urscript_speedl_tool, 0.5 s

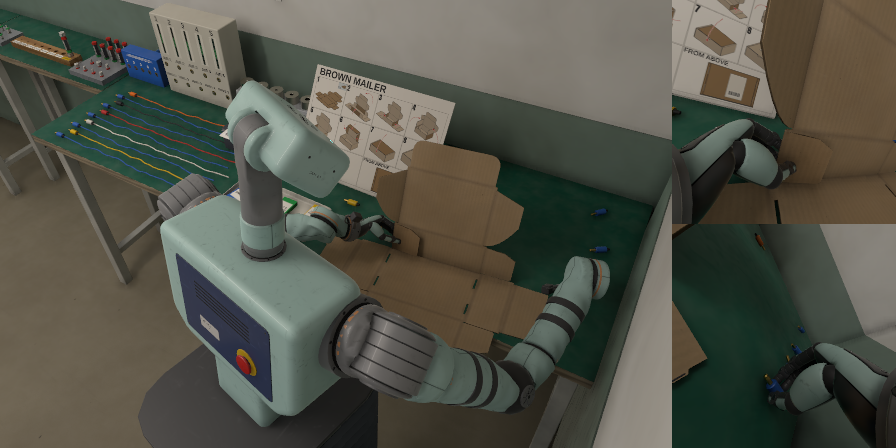R 517 1019 812, 29 96 4, 34 -14 93, 10, tips 12 28 104, 18 50 105, 3 50 105. L 102 1002 969, 81 46 -37, -35 -15 -93, 0, tips 12 -36 102, 18 -47 105, 2 -47 104. Base. Camera 1037, -4 70 72, 100 5 0

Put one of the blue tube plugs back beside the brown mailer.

speedl(in_tool([0.022, -0.171, -0.084, 0.00, 0.00, 0.00]), a=5) # right
rq_move(255) # right
set_thumb([0.000, 0.009, -0.004]) # right
set_index([-0.001, -0.003, -0.002]) # right
set_middle([0.002, -0.004, -0.003]) # right
speedl(in_tool([0.000, 0.001, 0.000, 0.00, 0.00, 0.00]), a=5) # left
rq_move(255) # left
set_thumb([0.000, 0.000, 0.000]) # left
set_index([0.000, 0.000, 0.000]) # left
set_middle([0.000, 0.000, 0.000]) # left
set_base([0.000, 0.000, 0.000])
